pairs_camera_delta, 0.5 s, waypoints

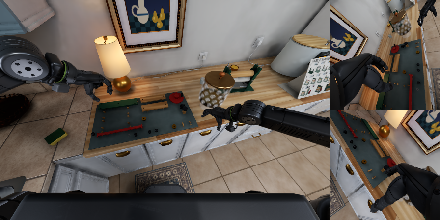R 236 61 567, -1 62 79, -58 -64 50, 81, tips 12 -10 103, 20 89 104, 5 90 105, -8 33 56, -18 32 51. L -234 -56 418, 1 62 79, -58 65 -50, 37, tips 13 -15 104, 20 -64 105, 5 -64 105, -8 -34 55, -18 -33 50. Base. Head 0 52. Camera 664, 0 -61 -79

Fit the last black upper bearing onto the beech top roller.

R: position x=-20 y=-23 z=+43 rotation rx=+1.4 ry=+8.8 rz=+2.1 grip=-26 thumb thumb_x=+0 thumb_y=+20 thumb_z=+1 index index_x=+0 index_y=-15 index_z=+1 middle middle_x=+0 middle_y=-15 middle_z=+0 ring ring_x=+0 ring_y=+0 ring_z=+0 little little_x=+0 little_y=+0 little_z=+0 | L: position x=-9 y=+31 z=+49 rotation rx=-0.1 ry=-5.9 rz=-7.4 grip=-5 thumb thumb_x=+0 thumb_y=-3 thumb_z=-1 index index_x=+0 index_y=+2 index_z=+0 middle middle_x=+0 middle_y=+2 middle_z=+0 ring ring_x=+0 ring_y=+0 ring_z=+0 little little_x=+0 little_y=+0 little_z=+0
